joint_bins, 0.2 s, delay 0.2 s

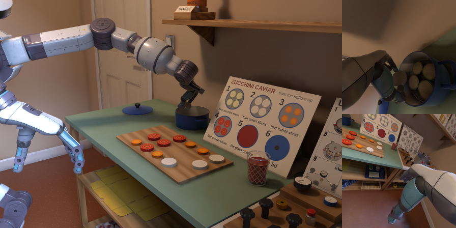R joints 50 135 -39 135 85 -17 40, 490 -490 186, 0 0 -100, 100 0 0, 119, tips 21 -14 152, 30 130 154, 6 130 155. L joints 136 17 -127 62 74 -94 89, 928 273 96, -29 35 -89, -59 -80 -12, 31, tips 24 -23 138, 24 -93 139, 9 -55 84. Torso joints 332. Base. Camera 731 -1200 543, 8 95 -32, 100 -9 0

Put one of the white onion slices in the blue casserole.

128 128 127 128 128 128 128 255 128 128 128 128 128 128 128 128 128 122 128 130 127 123 130 131 61 128 128 128 128 128 128 128 128 128 128 128 128 128
